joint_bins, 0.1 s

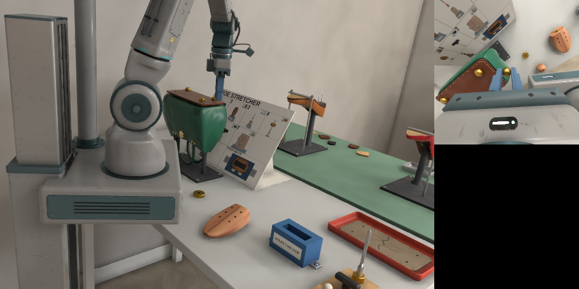R joints -2 15 58 119 -17 53 -109, 303 317 306, 2 0 -100, -3 -100 0, 18. Torso joints 555. Base. Camera 104 -886 555, 16 93 -32, 99 -14 9

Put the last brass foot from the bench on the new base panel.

120 133 136 118 122 138 111 0 128 128 128 128
